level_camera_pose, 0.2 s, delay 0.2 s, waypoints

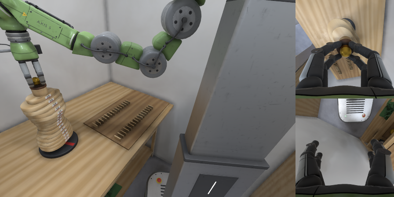R 456 437 695, 0 100 0, -100 0 5, 126, tips 18 -74 147, 18 74 147, -18 74 147, -18 -74 147. L -423 267 500, 1 100 0, -66 1 75, 17, tips 19 17 146, 18 -16 146, -18 -15 146, -18 15 145. Base. Camera 637, 4 53 85, 100 -8 0
R614609424500600500400500505126t500500500i500500500m500500500r500500500 L394567375501600500434501575017t500500500i500500500m500500500r500500500 B500500500

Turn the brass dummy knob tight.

L394567375501600499429501570024t500504501i500497501m500496501r500507502 B499499500
